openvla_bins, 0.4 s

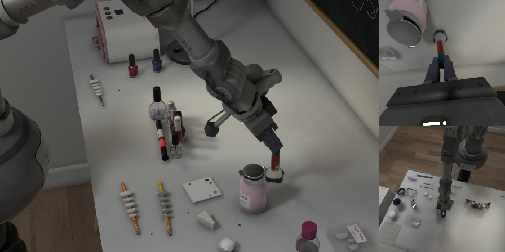R 183 37 1385, 49 58 65, -40 -51 76, 15. Camera 1709, -4 -82 -58

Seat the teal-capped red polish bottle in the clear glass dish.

128 145 141 128 128 128 25
